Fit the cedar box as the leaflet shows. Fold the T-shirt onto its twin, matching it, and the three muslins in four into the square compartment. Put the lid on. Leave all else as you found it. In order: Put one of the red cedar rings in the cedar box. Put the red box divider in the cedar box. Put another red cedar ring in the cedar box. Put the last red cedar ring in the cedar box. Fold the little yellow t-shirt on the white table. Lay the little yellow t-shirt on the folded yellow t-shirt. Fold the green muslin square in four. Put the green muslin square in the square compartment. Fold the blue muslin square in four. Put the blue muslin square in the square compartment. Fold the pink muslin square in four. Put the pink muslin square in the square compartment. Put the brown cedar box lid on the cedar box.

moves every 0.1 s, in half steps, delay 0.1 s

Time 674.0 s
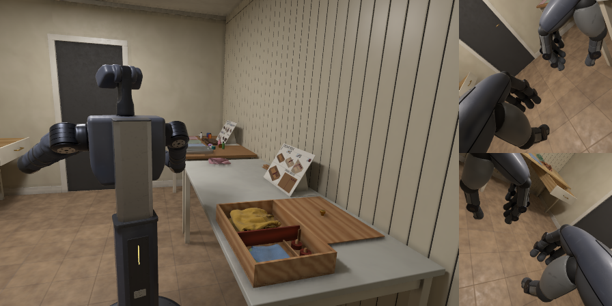C512 R329615681476597510411474537035t515522624i521572625m504572625r488573622l472574609e426606638 L306615663497597526513526404035t515478624i521428626m504428625r487428621l472426609e272590560

B554499492
B558498494
B561498494
B564498496
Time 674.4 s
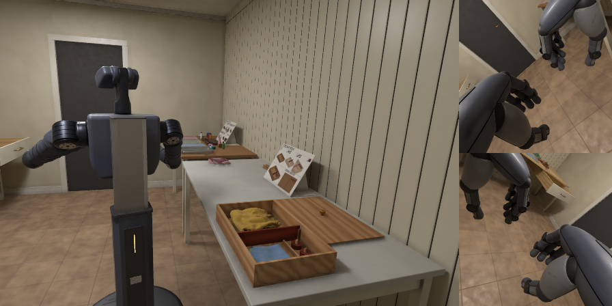C512 R320615700476597510411474538035t515522624i521572625m504572625r488573622l472574609e418606654 L298615683497597526512526404035t515478624i521428626m504428625r487428621l472426609e263590577

B566498498
B568498499
B569498501
B571499502
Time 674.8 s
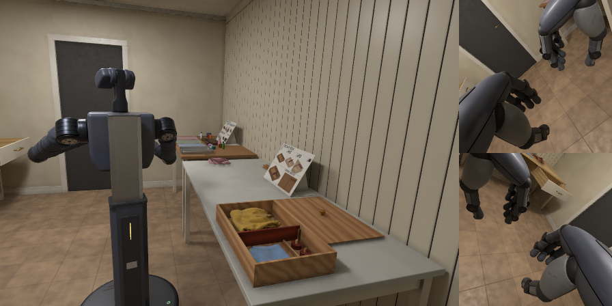C512 R307615731476597510412474539035t515522624i521572625m504572625r488573622l472574609e403606687 L284615713497597526512526404035t515478624i521428626m504428625r487428621l472426609e247590612

B572499503
B572499502
B572499502
B572499503
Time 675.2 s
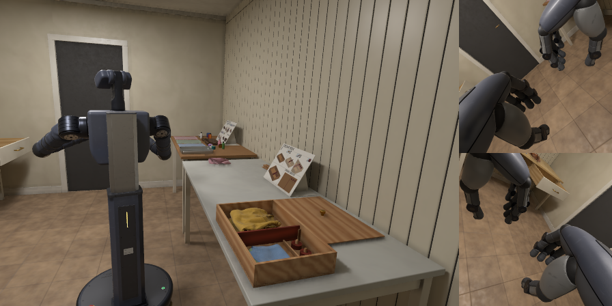C512 R292616760476597510412474539035t515522624i521572625m504572625r488573622l472574609e388606716 L270615742497597526512526404035t515478624i521428626m504428625r487428621l472426609e233590640

B571499503
B569499503
B567500503
B566500503
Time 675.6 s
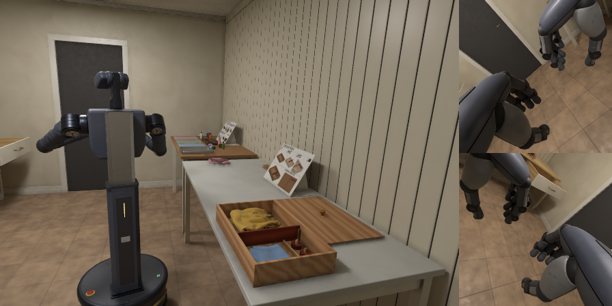C512 R280616784476597510411474539035t515522624i521572625m504572625r488573622l472574609e378606737 L257615767497597526512526404035t515478624i521428626m504428625r487428621l472426609e222590661

B564500501
B560499500
B557500500
B554500502
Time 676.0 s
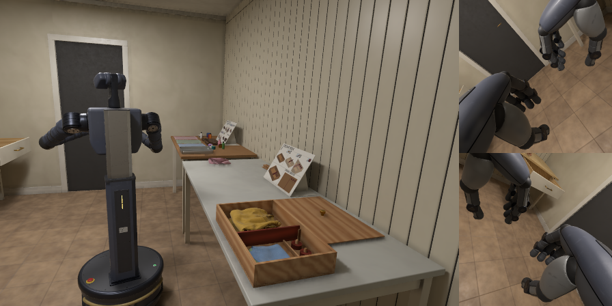C512 R267616810476597510411474539035t515522624i521572625m504572625r488573622l472574609e365606762 L244616792497597526512526404035t515478624i521428626m504428625r487428621l472426609e209590686

B550500501
B546500500
B541500501
B537500501
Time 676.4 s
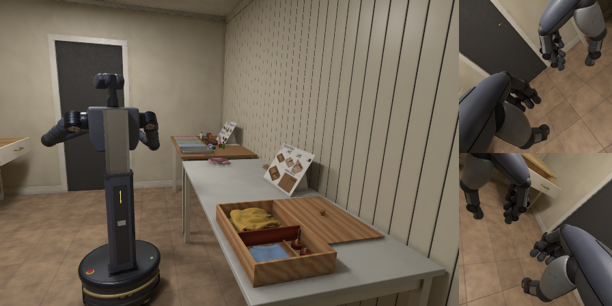C512 R256616830476597510411474538035t515522624i521572625m504572625r488573622l472574609e354606783 L234615812497597526512526404035t515478624i521428626m504428625r487428621l472426609e199590706

B532500500
B527500500
B522500500
B517500500
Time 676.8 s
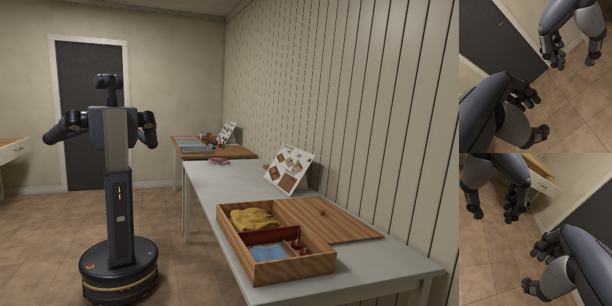C512 R249616844476597510411474538035t515522624i521572625m504572625r488573622l472574609e347606798 L226615826497597526512526404035t515478624i521428626m504428625r487428621l472426609e192590721

B511500500
B506500499
B502500497
B502500492
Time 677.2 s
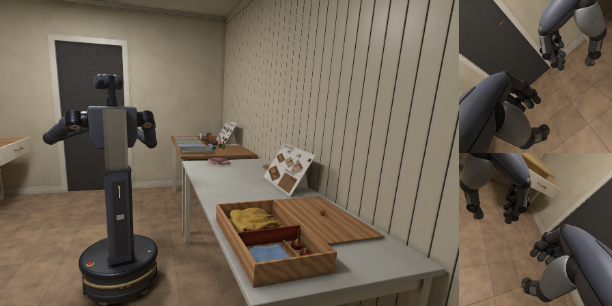C512 R247616847476597510411474538035t515522624i521572625m504572625r488573622l472574609e345606801 L224615830497597526513526404035t515478624i521428626m504428625r487428621l472426609e190590724

B504500485
B507499478
R502502504 L502502504 B509499473
B511499468
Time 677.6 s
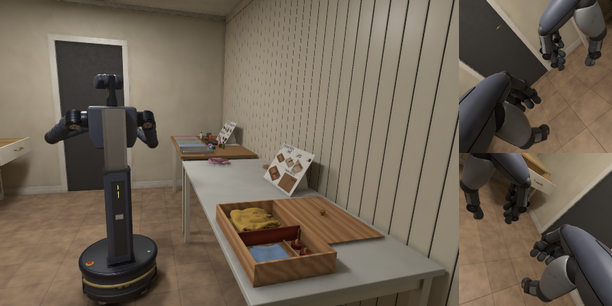C512 R252615851477597511413474541035t515522624i521572625m504572625r488573622l472574609e348606801 L229615834498597526509526404035t515478624i521428626m504428625r487428621l472426609e190590730

L502500501 B513499462
B515499456
R502502501 B517499451
R503502502 B519499446
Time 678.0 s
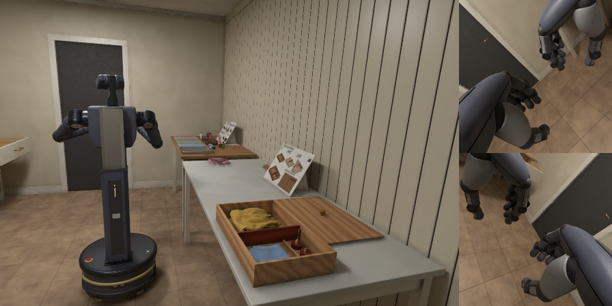C512 R269615862478597514418474552035t515522624i521572625m504572625r488573622l472574609e358606801 L244615849501597526497526403035t515478624i521428626m504428625r487428621l472426609e193590750

L502500501 B521499440
B523498436
B524498432
L504500501 B524498430
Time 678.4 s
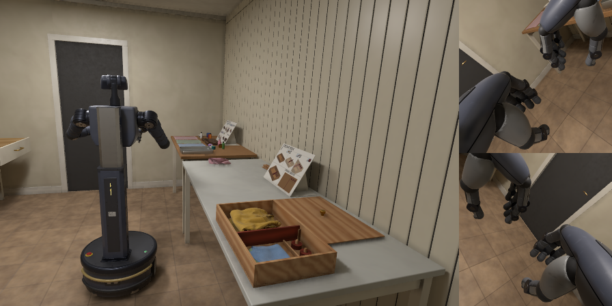C512 R297615876481597517429474566035t515522624i521572625m504572625r488573622l472574609e374606799 L270615868506597525479526406035t515478624i521428626m504428625r487428621l472426609e202590780

B525498427
B527498424
B528498422
R502500500 B528497419
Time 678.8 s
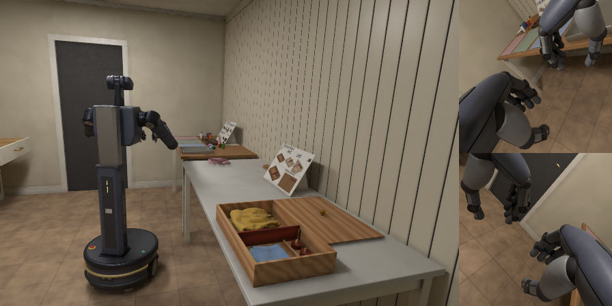C512 R335615886485597521446474580035t515522624i521572625m504572625r488573622l472574609e391606794 L306615884512597523458526413035t515478624i521428626m504428625r487428621l472426609e220590814

B527497418
B527497420
B528497421
B528497421
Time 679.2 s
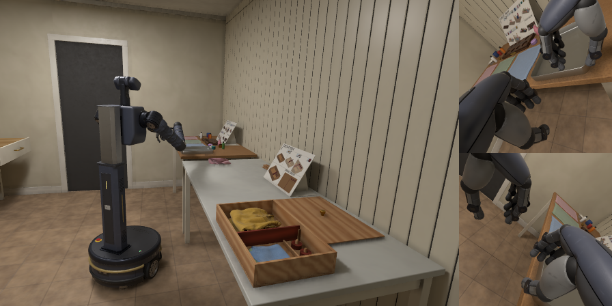C512 R378616886491597524469474591035t515522624i521572625m504572625r488573622l472574609e409606782 L350615891517597519437526426035t515478624i521428626m504428625r487428621l472426609e248590846

B527497422
B526497424
B525497428
B524498432
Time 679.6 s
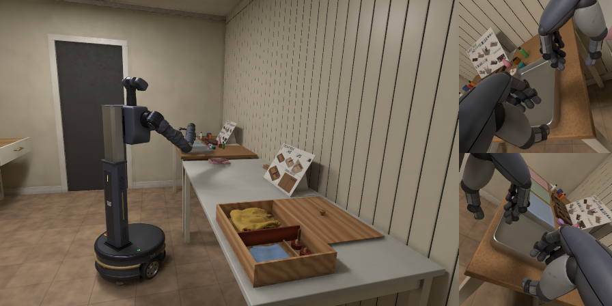C512 R423616874498597526495474597035t515522624i521572625m504572625r488573622l472574609e426606763 L398616886522597514419526447035t515478624i521428626m504428625r487428621l472426609e292590873

B523498435
B522498438
B521498442
B519498448
